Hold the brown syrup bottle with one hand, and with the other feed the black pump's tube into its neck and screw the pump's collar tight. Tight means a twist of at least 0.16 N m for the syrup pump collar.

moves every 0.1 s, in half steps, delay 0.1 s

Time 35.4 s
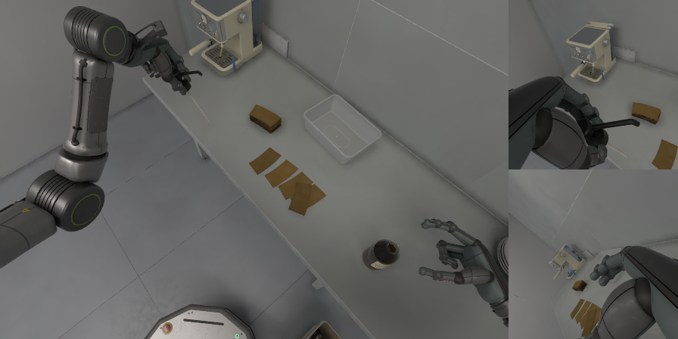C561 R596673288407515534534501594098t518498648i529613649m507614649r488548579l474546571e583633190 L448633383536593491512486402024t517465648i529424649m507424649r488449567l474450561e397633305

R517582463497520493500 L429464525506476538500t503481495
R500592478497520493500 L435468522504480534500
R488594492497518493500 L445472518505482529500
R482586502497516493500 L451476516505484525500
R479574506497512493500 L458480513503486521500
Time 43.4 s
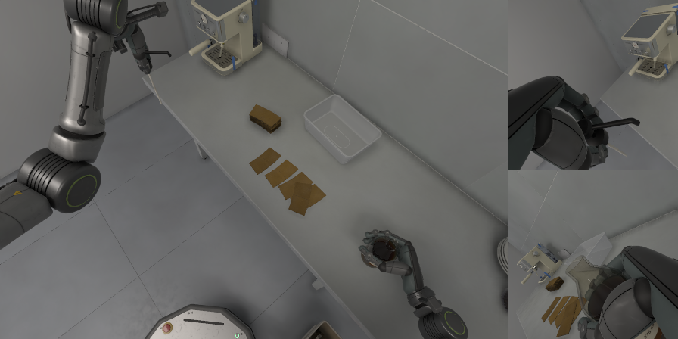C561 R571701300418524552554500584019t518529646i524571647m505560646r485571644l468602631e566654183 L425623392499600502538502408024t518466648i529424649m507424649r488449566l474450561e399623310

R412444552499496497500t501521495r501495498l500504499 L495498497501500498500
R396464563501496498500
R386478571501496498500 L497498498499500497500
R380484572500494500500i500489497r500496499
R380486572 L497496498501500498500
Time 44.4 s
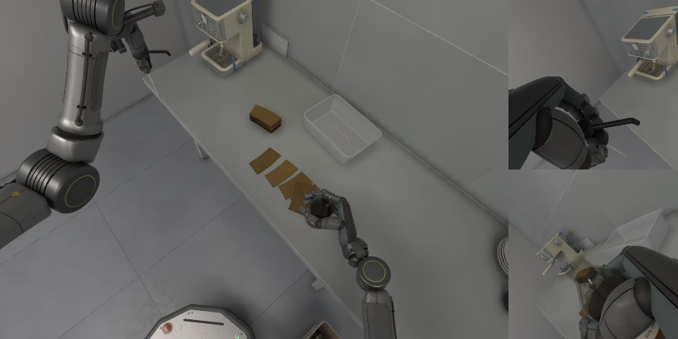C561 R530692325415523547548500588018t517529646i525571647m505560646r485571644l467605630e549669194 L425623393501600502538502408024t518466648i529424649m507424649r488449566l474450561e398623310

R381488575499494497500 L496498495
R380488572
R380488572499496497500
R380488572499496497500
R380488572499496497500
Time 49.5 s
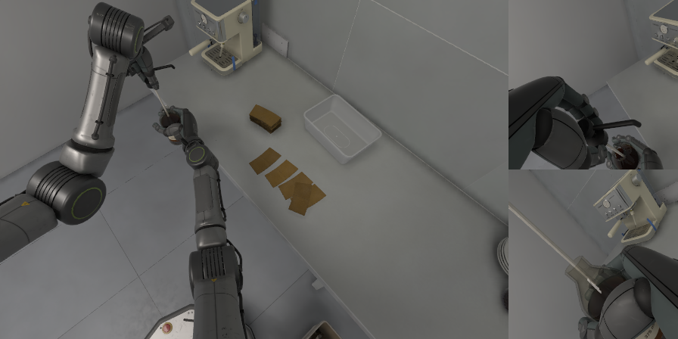C561 R415686397409523534535500594019t518529646i525572647m505560646r485570643l467605630e471661272 L424639393508600503565497424024t517466648i527424649m508424649r488449567l474450561e401629306

L501554496500450500500
Rt503525494i499487496m501496499r500500501 L501552496500450500500
L501548496500454500500
L502546494499460502500
L502544494500472500500
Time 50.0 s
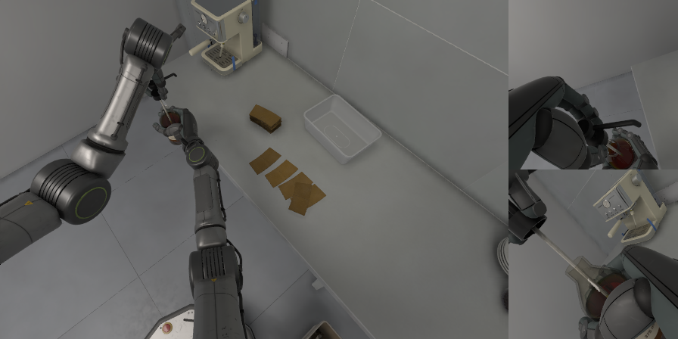C561 R415686397409523534535500594018t517530645i524571647m505560647r485571644l467605630e471661272 L424651393507600505588497452024t517466648i527424649m508424649r488449567l474450561e404626306

Rr500497499 L501542496500484500500
L501538496
L501530496
L501518496
hold
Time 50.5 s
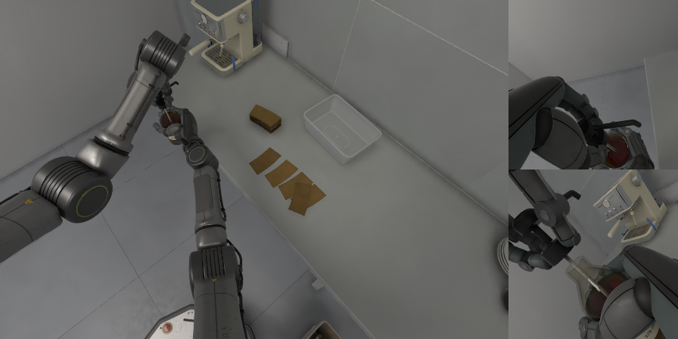C561 R415686397409523534535500594018t517530645i524570647m506560647r485571644l467605630e471661272 L425659393506600506593497464024t517466648i527424649m508424649r488449567l474450561e406625306

hold
hold
L497500498t504482495
L494502498
L494508498
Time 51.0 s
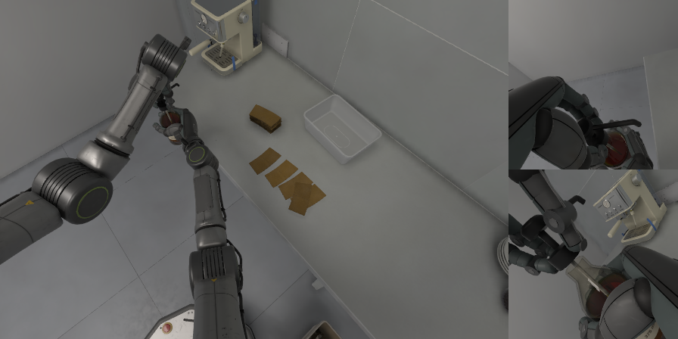C561 R415686397409523534535500594018t517530646i524570647m506560647r485571644l467605630e471661272 L425661393506600506593497464024t518466648i527424649m508424649r488449566l474450561e406626305

L497512498
L499514494
L501514496
L499512494
L499510494
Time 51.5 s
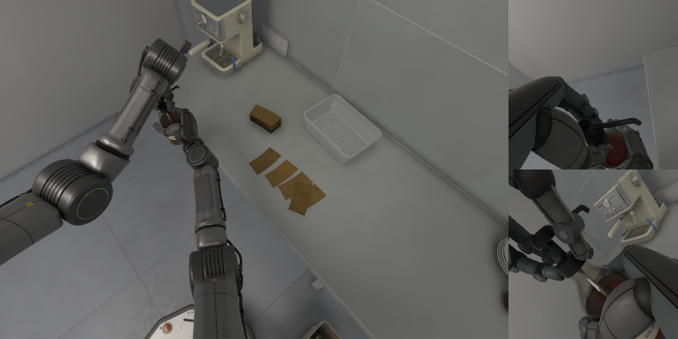C561 R415686397409523534535500594018t517530646i524570647m506560647r485571644l467605630e471661272 L424664393506600506593497464024t519466648i527424649m508424649r488449567l474450561e405627305

hold
hold
hold
R499492497501498496500 L499500497503520499500
R499492497501496496500 L499498497506542499500
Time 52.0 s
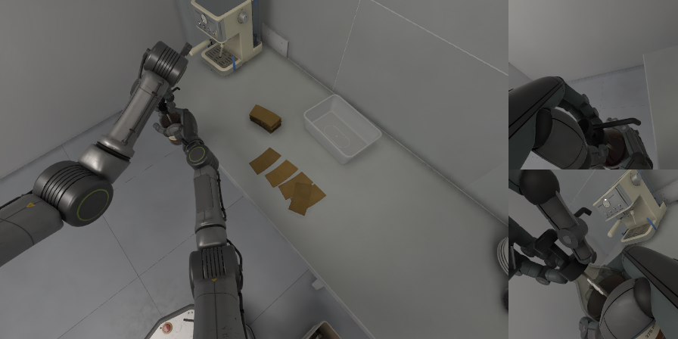C561 R415686397409523534535500594018t517530645i524571647m506560647r485571644l467605630e471661272 L424666393506600506593497463024t518466648i527424649m508424649r488449567l474450561e405627305

R501492496501494496500 L498500496506568499500
R499492494501492498500 L498498496504588501500t502481495
R499494494501490498500 L498500496504602501500
R499494494499490497500 L498500499504610501500
R499494494501490496500 L498500499504614501500
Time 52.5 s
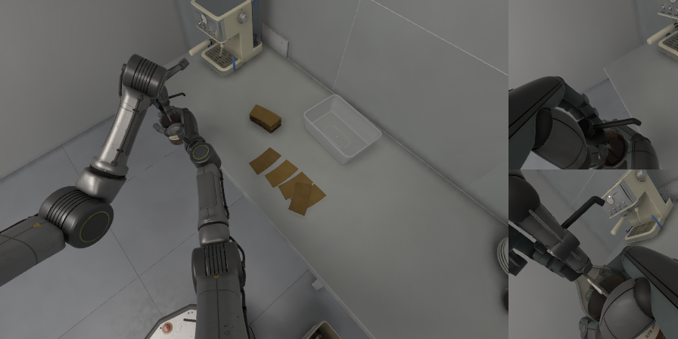C561 R415686397407523529530500595018t517530645i524571647m506560647r485571644l467605630e473660274 L425666393509599504562497421024t518466648i527424649m508424648r488449566l474450561e401641297

R499494494501490496500 L498498499504620501500
R499494494501490496500 L499498497504624501500
R499492494501490496500 L499498497504624498500
R499492494501490496500 L499498497504622498500
R499494494501490496500 L499498497504620498500
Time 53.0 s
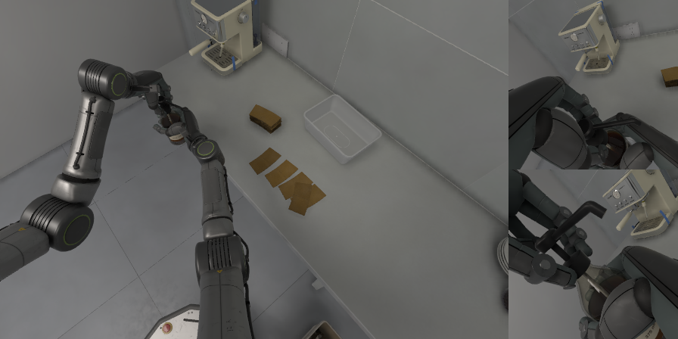C561 R415686396405523522523500597018t517530645i524571647m506560647r485571644l467605630e475659276 L425666393509600497483499402024t518466648i527424649m508424648r488449566l474450561e386649297

R499492494499490497500 L499496497504618498500t502482495m500505499
R499494494501490496500 L501496498502614497500
R499494494501490496500 L502496497502610497500
R499494494501490496500 L502496497502600497500
L501494496502588497500t501483495i499509497
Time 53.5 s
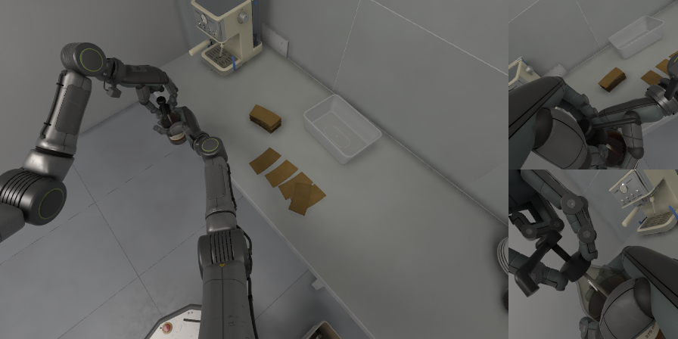C561 R414686396404523515516500599017t517530645i524571647m506560647r485571644l467605630e477656279 L425666393505600493417500444024t518466648i527424649m508425649r488449566l474450561e372639308

R501494496498494496500 L501494496502578497500t501484496m500504499
R501494496499494494500 L502494494501570498500m500503499
R501494496499494494500 L502496494501558498500
R501494496 L503496495501546498500
R501494496499496497500 L502496494501536498500
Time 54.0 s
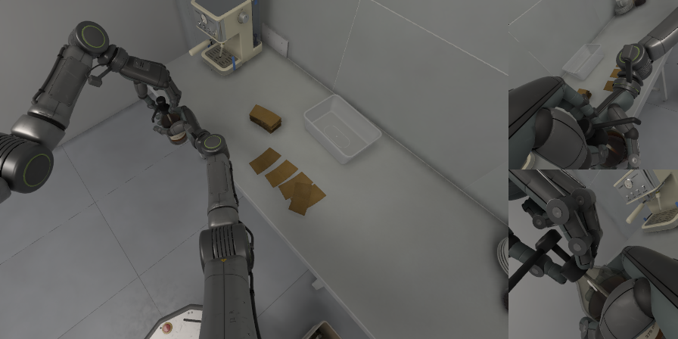C561 R414686395403523511511500599017t516530645i524570647m506560647r485571644l467605630e478654282 L425666393502600492400501493024t518466648i528424649m508424649r488449566l474450561e373621318

L503494492502530501500
R499492494 L501494491
L499494490502510501500
hold
hold
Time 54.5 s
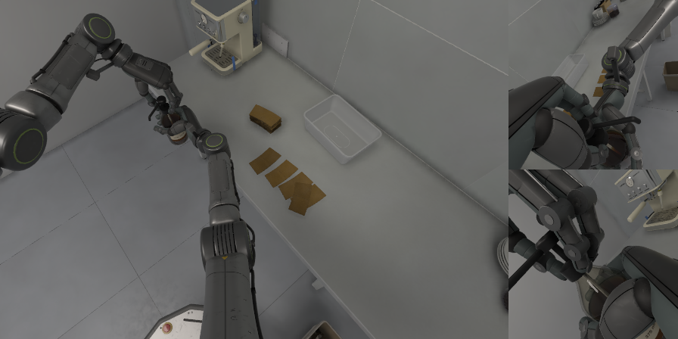C561 R414686395403523509509501600017t517530645i524571647m506560647r485571644l467605630e479653283 L425666393500600492400501510024t519466648i528424649m508424649r488449566l474450561e378606323

hold
L502492489506498499500t500485496i499508498
L504490486510498499500t500493498i500503499m500502499
L504488483514498500500t500501500i500499500m500499500
L504476483514500500500
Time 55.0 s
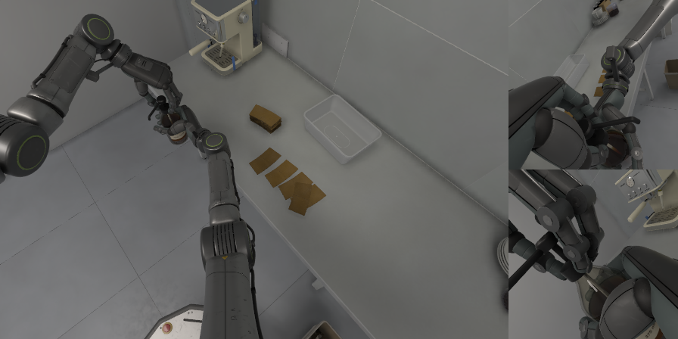C561 R414686395403523509509501600017t517530645i524570647m506560647r485571644l467605630e479653283 L425665393500600495400501510025t519467648i528424649m508424649r488449566l474450561e377610322

L503456488i500499500m500499500
L503438492t501499500i500498500m500499500
L502430494t500499499i500497500m500498500
L499436494500488500500t500504500i500494500m500494500r500501502l500501502
R502494497501502496500 L500450493500470500500t499506499i500493500m500492499r501504504l501503506
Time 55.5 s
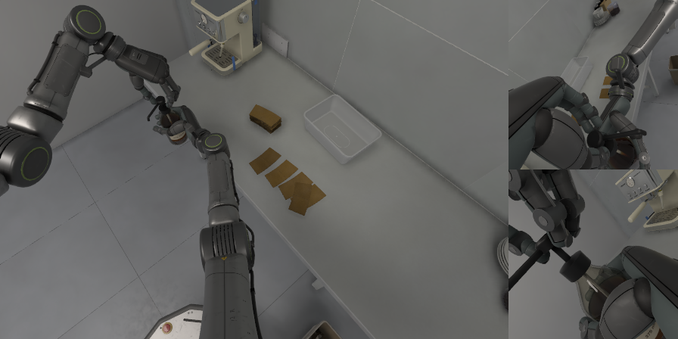C561 R414686395403523509510500600017t517530645i524571647m506560647r485571644l467605630e478654283 L425658392501600501401501510030t519470648i528422649m508422649r488449566l474450561e375617320

R502494497501504496500 L499468494500444500500m500494500r500502507l500502504
R501494496499508497500 L499484494500424500500t500502500r500501505l501502506
R501494496501510498500 L500492493498408499500r500500503l501501505
R501492498501510498500 L502496494498398499500r500500502
R503494499501510498500 L502496494500390500500r500500502
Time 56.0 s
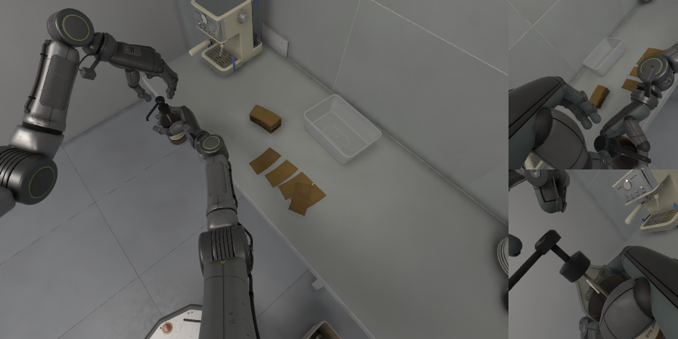C561 R414686395404524513514500599017t517530645i524571647m506560647r485571644l467605630e478655281 L425651392500600500406500465042t518475648i528415649m508414649r488452574l474453569e372628315

R503492499501510498500 L503498495500384500500r500500502l500500501
R504494498499512497500 L502496497500380500500r500500502
R502492497499512497500 L502496497500378500500r500500503
R502492497501512498500 L501496496502378501500
R501494498501512498500 L502496497502376501500
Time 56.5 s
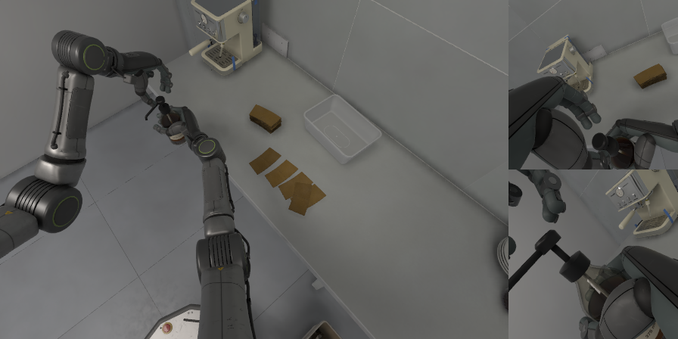C561 R414686396405524521521500598017t517530645i524571647m506560647r485571644l467605630e476658277 L425651392501600499462500407042t518474648i528415649m508414649r488452578l474454570e381641305

R503494499501512498500 L501498496501376503500
R503494499499512497500 L502498497501376503500
R503494499499512497500 L502496497499378504500
R501494498498510499500 L503496495499382504500
R501494498500510500500 L501496496499386504500
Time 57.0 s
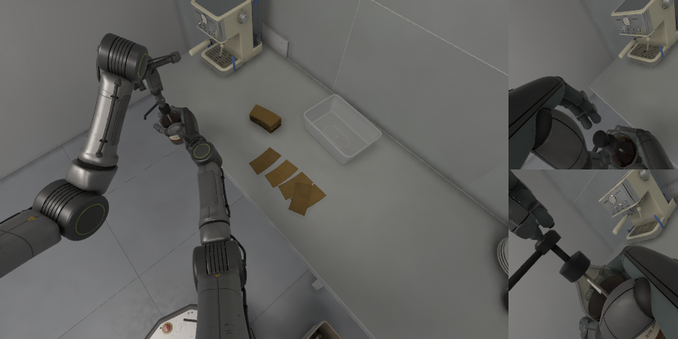C561 R415686397407524528529499596017t517530645i524571647m506560647r485571644l467605630e473660274 L425652392502600500539499408042t518474648i528415649m508414649r488452578l474454570e399638300

R501492498501510498500 L499498494499394504500
R501494498499508497500 L499504494501410503500
R499494497499506497500 L499514494501430503500
L498536496499456502500
L498552496
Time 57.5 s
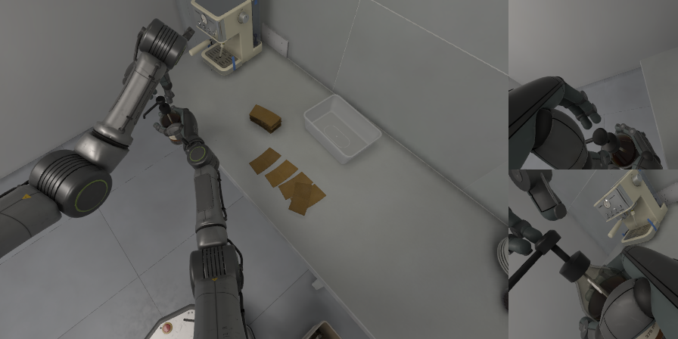C561 R415686398409524534535499594017t517530645i524571647m506560647r485571644l467605630e472661272 L426653392501600500591500459042t518474648i528415649m508414649r488452578l474454570e407621307

L498558496
L499552494
L499536494
L499522494
hold
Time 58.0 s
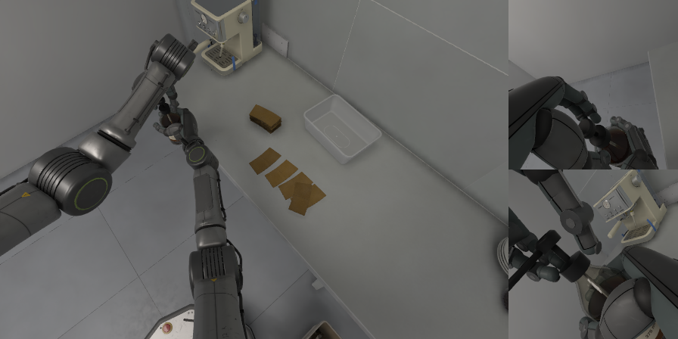C561 R415686398409523534535499594017t517530645i524571647m506560647r485571644l467605630e471661272 L425664392500600499593500464042t518474648i528415649m508414649r488452578l474454570e407620307

L499502494
hold
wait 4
L497496493
hold
hold
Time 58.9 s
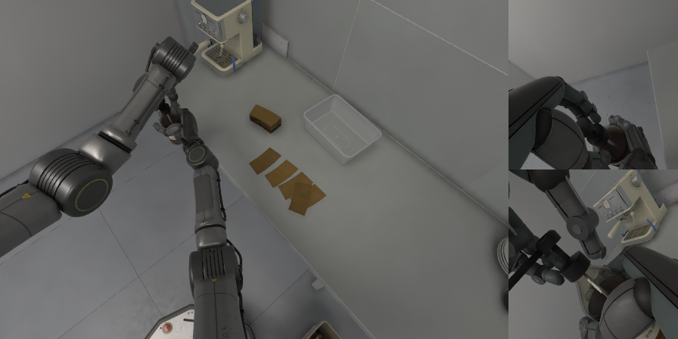C561 R415686398409523534535499594017t517530645i524571647m506560647r485571644l467605630e471661272 L426665392500600500593500464042t518474648i528415649m508414649r488452578l474454570e407621307

hold
L495496497504500498500t500499500m499501500
L494498498507500497500t500496500i500504500m499505500
Lt500492500i500507500m500508500
L496498495504504498500t500490500i500510500m500506500
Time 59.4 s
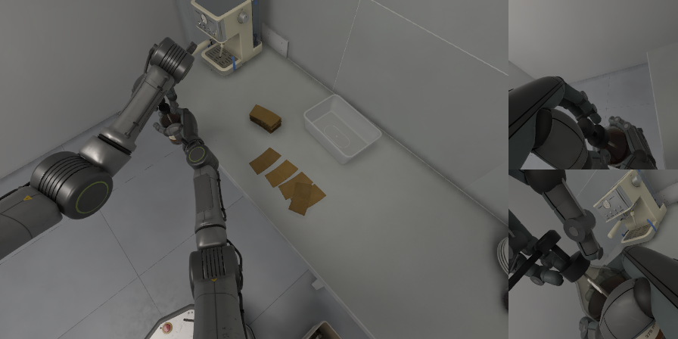C561 R415686398409523534535499594017t517530645i524571647m506560647r485571644l467605630e471661272 L425665392501600502593499464037t518472648i528417649m507417649r488452578l474454570e407622307

L499496494503520499500t500496500i500505500m500506500
R499496497499498497500 L499496494502542501500t499500500i500501500m500501500
R499496494499494497500 L499498494502568501500t500490497i499505498m500506497r500500499l501500499
R499494494499492497500 L499498497503586502500t501478493i499511497m500510496r500500496l501499497
R499494494499490497500 L498498496503600502500t503471490i498515495m499514494
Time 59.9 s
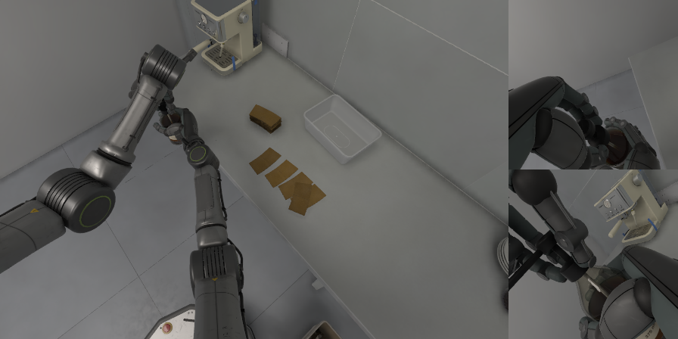C561 R415686397408523533533499594017t517530645i524571647m506560647r485571644l467605630e472661272 L425665392502600502581499442026t518466648i528422649m507423649r488452578l475453570e405631302

R498494496499490497500 L498496496505608503500r500500496l501499497
R498496496499490497500 L498496496505614503500t503472490i498516495m500515494r500500497l501499497
R498496496499490497500 L498496496505616503500r500500497
R497496493499490497500 L498496496503618502500r500499497l500500497
R497496493499488497500 L499496497503620502500t502473491i498515496m499513495r500499497l500500497
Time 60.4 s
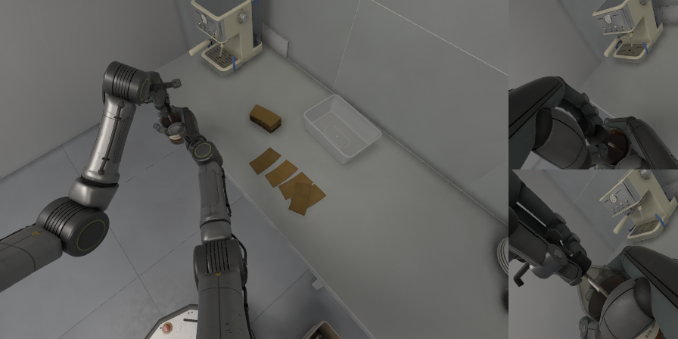C561 R415686397406523526527500596017t517530645i524570647m506560647r485571644l467605630e474660275 L425665392502600502518502402024t518465647i529423649m508424649r489452572l475452565e396647294

R497494493498488496500 L501496496503620502500t502475491i498514496r500499497
R499494494499488497500 L501494496503620502500t502476492i498513496m499512495r499499497l500499498
R499494494499490497500 L501494496502620501500t502477493i498512497m500511496l500499498
R499494494499490497500 L501494496502620501500t503478493r499499498
R499494494498490496500 L501496496502616501500m500510496r500498498l500499499
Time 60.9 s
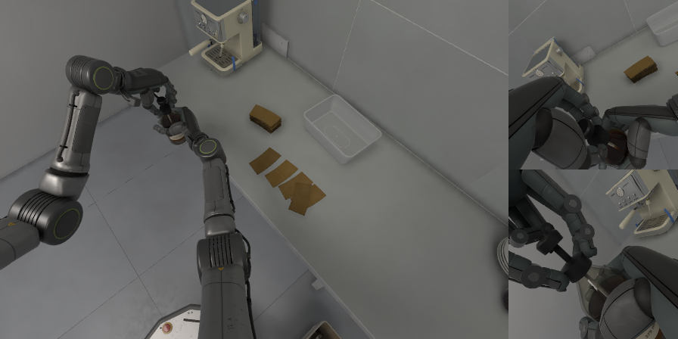C561 R415686396405523519519500598017t517530645i524570647m506560647r485571644l467605630e476658278 L425665393500600503438502422024t518465648i529423649m507424649r488451568l474451561e379647300

R498494496498490496500 L501496496503610499500t502479493i498511496
R499494497499490494500 L501496496501604498500t502480494
R499494497501490496500 L501494496500596500500t502481495i498510497m500509497
R501494496499492497500 L502494494500584500500t503478493i498511497m500510496
R501494496499492497500 L503492492500566500500t503476492
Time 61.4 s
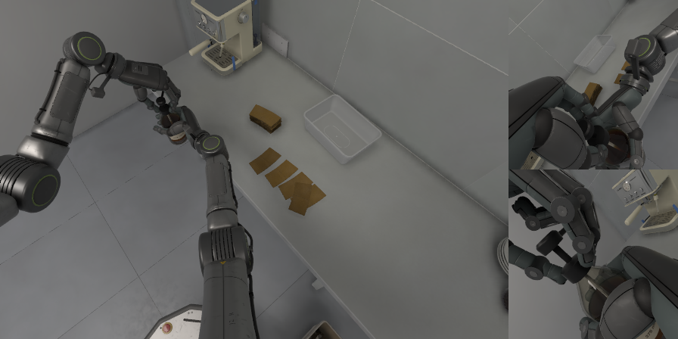C561 R414686395404524513514500599017t516530645i524570647m506560647r485571644l467605630e478655280 L424666393501600503402502480024t518466648i528423649m507424649r488449566l474450561e372632312

L503494492501540498500
Lt503477493
L500494493500506500500
hold
hold
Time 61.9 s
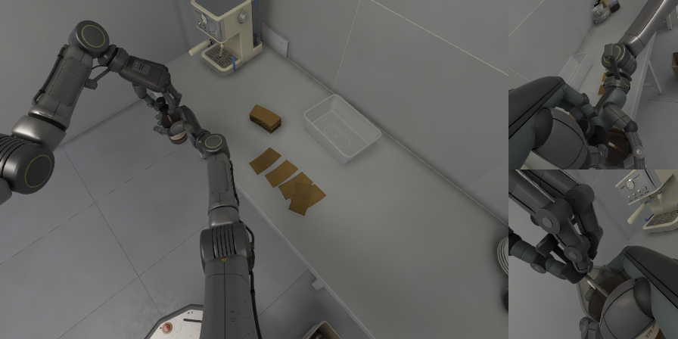C561 R414686395403524510511499599017t516530645i524570647m506560647r485571644l467605630e478654282 L424666393502600503400502510024t518466648i528423649m507424649r488449566l474450561e374621318

hold
L507492490503500502500t503481494i498509497m500508497
L509486487t501492498i499504499m500503499
L509468487503500502500t500501500i501500500m500499500
L508448488i501499500
